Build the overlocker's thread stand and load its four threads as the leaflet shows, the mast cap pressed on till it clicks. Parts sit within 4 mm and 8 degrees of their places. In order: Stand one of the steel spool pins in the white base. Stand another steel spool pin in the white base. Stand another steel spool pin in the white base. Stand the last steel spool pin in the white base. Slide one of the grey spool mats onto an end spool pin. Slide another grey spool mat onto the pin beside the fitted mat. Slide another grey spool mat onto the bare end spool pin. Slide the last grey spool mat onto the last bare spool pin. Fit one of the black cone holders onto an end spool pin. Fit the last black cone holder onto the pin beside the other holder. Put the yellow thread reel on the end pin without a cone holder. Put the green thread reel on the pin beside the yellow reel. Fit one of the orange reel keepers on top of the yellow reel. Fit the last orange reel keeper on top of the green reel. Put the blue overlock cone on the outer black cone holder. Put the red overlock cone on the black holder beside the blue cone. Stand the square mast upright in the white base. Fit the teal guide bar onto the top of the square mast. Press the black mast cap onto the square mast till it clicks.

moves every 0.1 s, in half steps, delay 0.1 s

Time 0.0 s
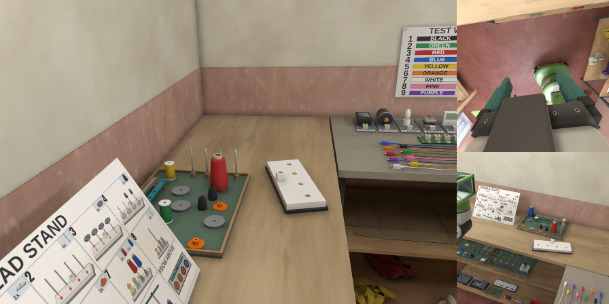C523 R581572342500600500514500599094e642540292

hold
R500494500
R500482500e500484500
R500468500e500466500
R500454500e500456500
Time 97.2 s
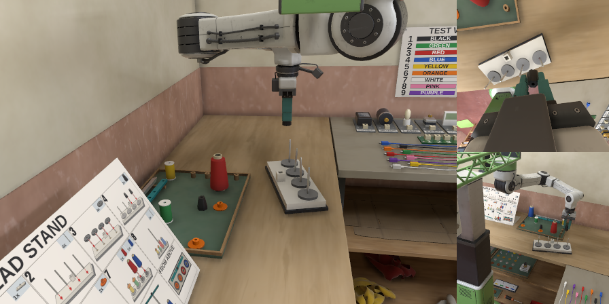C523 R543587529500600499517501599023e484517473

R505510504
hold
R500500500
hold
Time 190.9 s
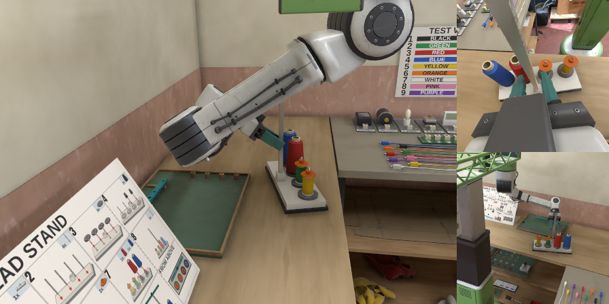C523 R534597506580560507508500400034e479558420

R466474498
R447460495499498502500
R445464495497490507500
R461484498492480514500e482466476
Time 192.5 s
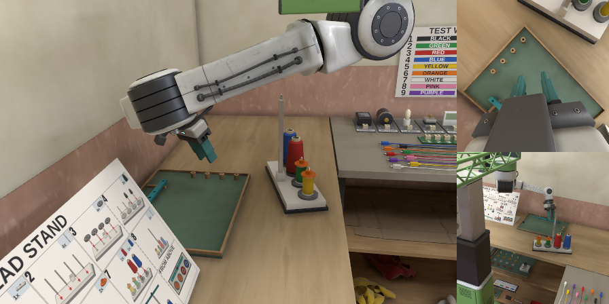C523 R476605498531592523571493430034e470535404

R396532481486468522500e494478504
R399530480487468523500e493480510
R407530482487468523500
R418530482486470522500
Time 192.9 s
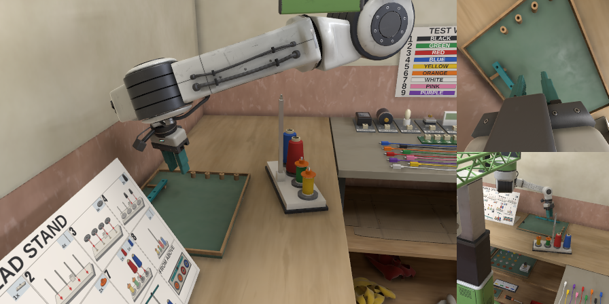C523 R458611494514597520585499447034e469532405

R429528487486470522500
R440526488487470523500
R454522490489472519500
R465518490490476517500e495486524
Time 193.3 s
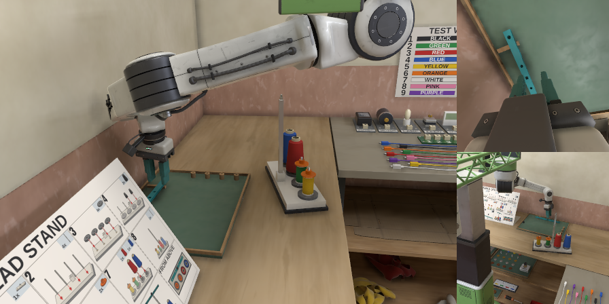C523 R442617491494599510594509468034e468530411

R477516494491480516500e496486522
R483512494492484512500e497492521
R488510497497490507500e499498511
R493512497498496504500
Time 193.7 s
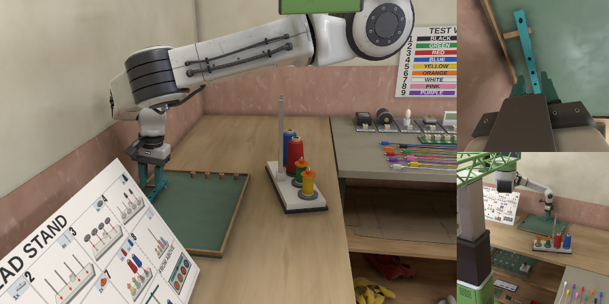C523 R438620490485599504596516479034e467528415

R496512498
hold
hold
hold
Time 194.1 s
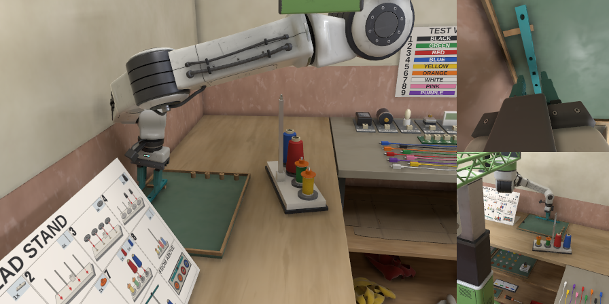C523 R438622490484599504596516479034e467529415

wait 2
R500510500
R500522500
R500534500
R498536499
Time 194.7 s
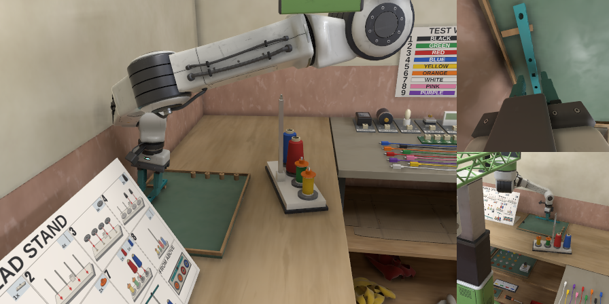C523 R438626490484599504596516479034e468532416

R497530501
R497520501
R498510499
hold
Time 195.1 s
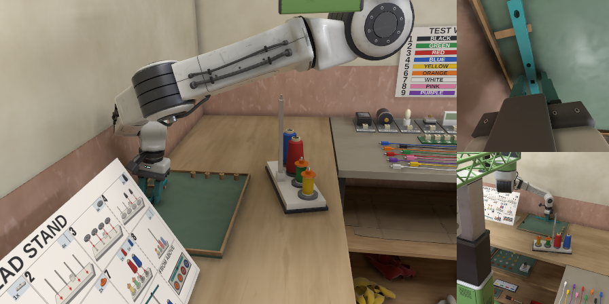C523 R437631490484599504596516479034e469535418

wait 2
R502498501500500500466
hold
R500500500
hold
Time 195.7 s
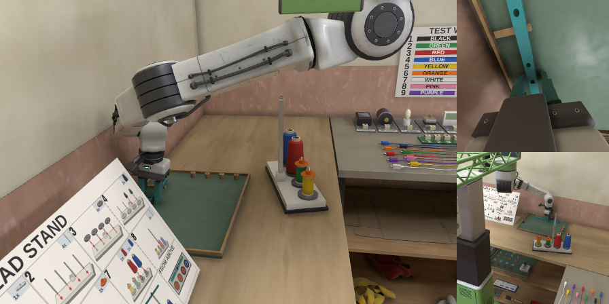C523 R437631490484599504596516479026e469535417

hold
hold
R502498501
R502486501
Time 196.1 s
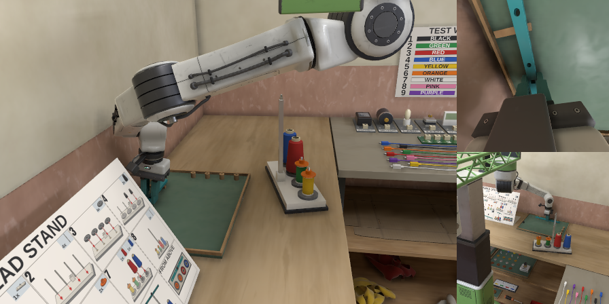C523 R437631490484599504596516479018e469535417

R506472501
R523452502499496497500e491464491
R545436507500492496500e489454491
R565426512500492496500e490452493
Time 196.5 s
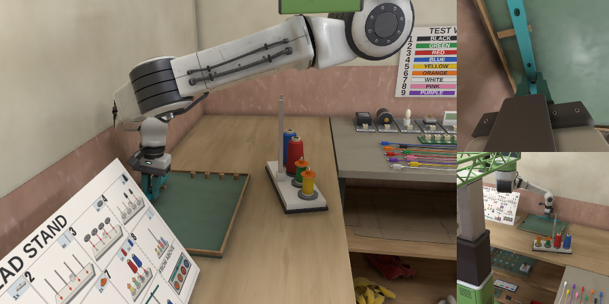C523 R440624490485599503597515481018e467529416

R575422515498492495500e492450494
R580418517498494495500e493452501
R580418517500494496500e494450504
R581418515500494496500
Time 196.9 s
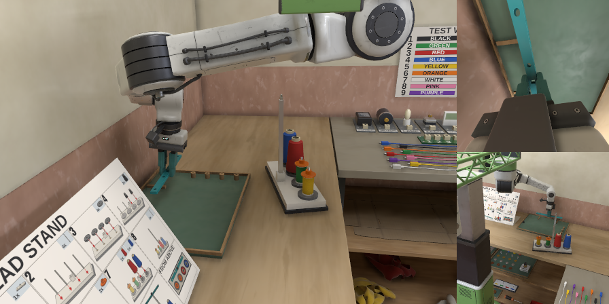C523 R454609493487599502598513485018e466521415

R581418515
R580418517500494496500
R582420518500492496500
R582420518498492495500e501452531
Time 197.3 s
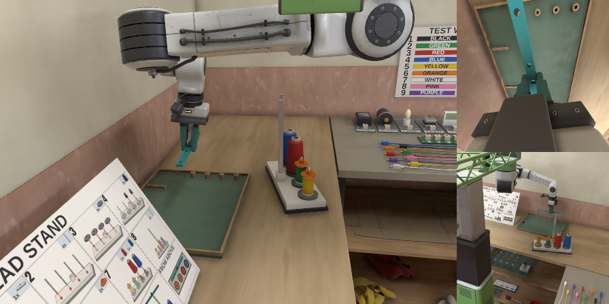C523 R472590497490599502599510490018e465509417

R580418517498494495500e502448529
R580418517500494496500e504450530
R582420518500492496500
R586426520500492496500
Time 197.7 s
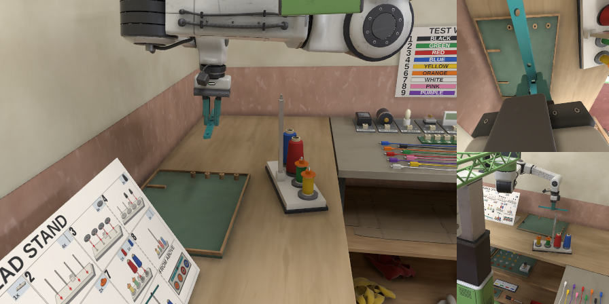C523 R489574500493600501600508495018e466499424

R588432519500494496500
R595440519498494495500e514462557
R600450522498492495500
R602468523500492496500
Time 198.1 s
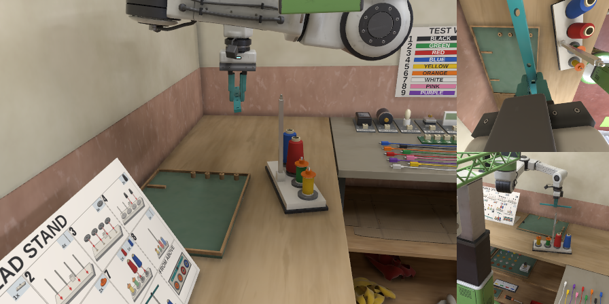C523 R508560504496600500600504500018e469492436

R601482520500492496500
R593492518500494496500e524492573
R580496517
R562500513501496498500
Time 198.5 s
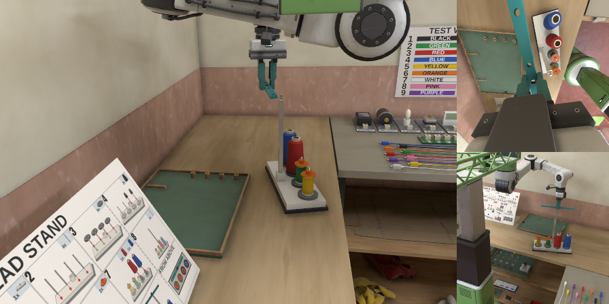C523 R528556508498600500600502505018e473490451

R548500511
R532500506499496497500
R520500505
R510500502501498498500
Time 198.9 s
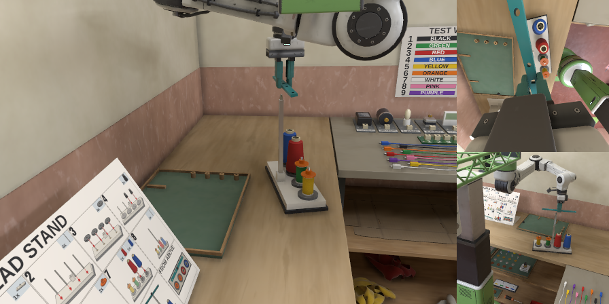C523 R537557510499600500600501508018e476491457

hold
hold
hold
hold
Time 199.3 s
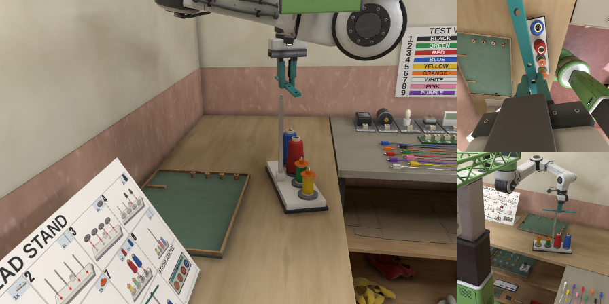C523 R538557511500600500600500508018e476491457

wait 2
R495502496498500504500
R490504489498500508500
R485506484500500513500
R482508481499500517500
R484512482499500517500e510478507
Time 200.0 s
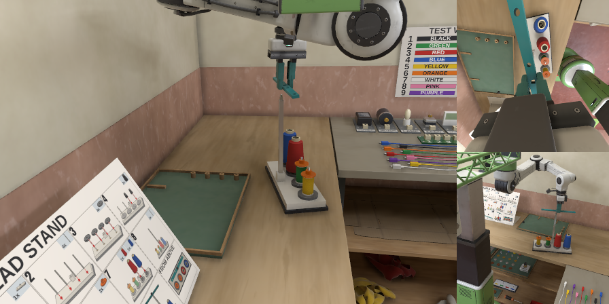C523 R536558509494600500599506508018e476489457

R488514488499500513500e511482509
R494514493499502506500e506496507
R499516497
R500518500500500500500
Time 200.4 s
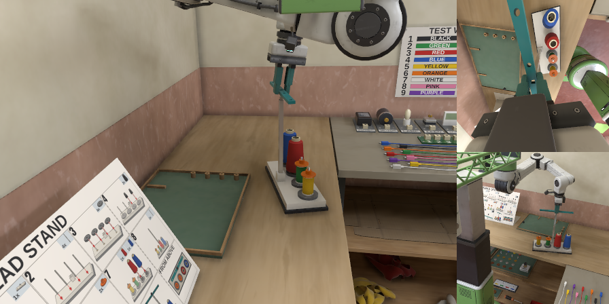C523 R533561506485599499599515508018e477487458

R502518501
R502516501
R500512500
R500506500
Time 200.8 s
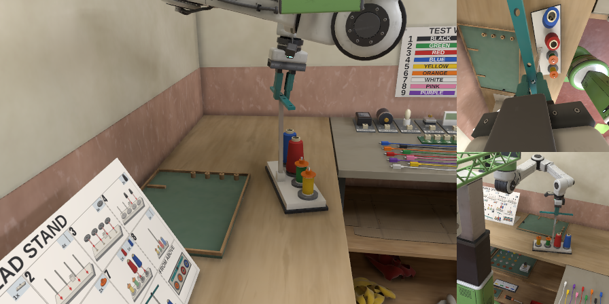C523 R534565506485599499599515508018e477489459

R500504500
hold
hold
R500504500500500500516
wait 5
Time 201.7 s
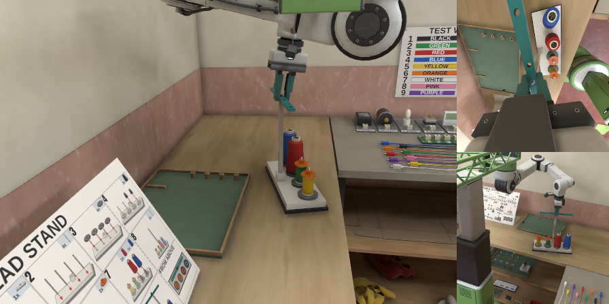C523 R534565506485599499599515508018e477489459

hold
hold
hold
hold
R500492500
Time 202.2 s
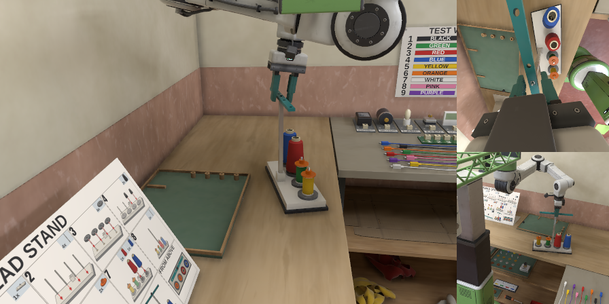C523 R534565506485599499599515508034e477489459

R500480500
R497458497498500499500
R494434493496502500500e500462480
R482420481492504498500e497454463
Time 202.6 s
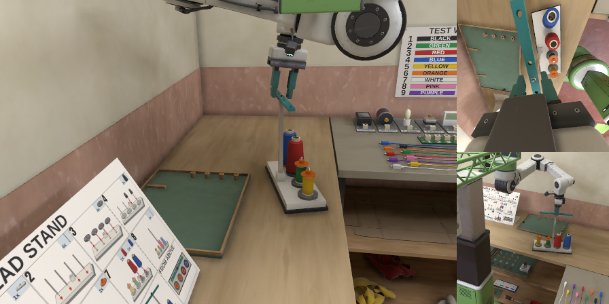C523 R533559506486599498599515508034e477485457

R464418464490508498500e487458437
R444436445488508497500e476472414
R430466433488506497500e471492401
R420498430490506498500e471508396
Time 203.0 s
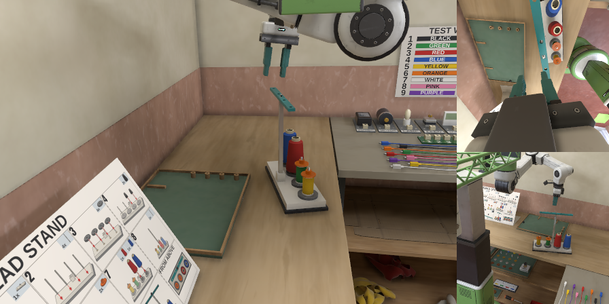C523 R526545499487599493599513502034e475479446

R416524435490506498500
R421548451490506498500
R427572471490506498500
R435586483490506498500
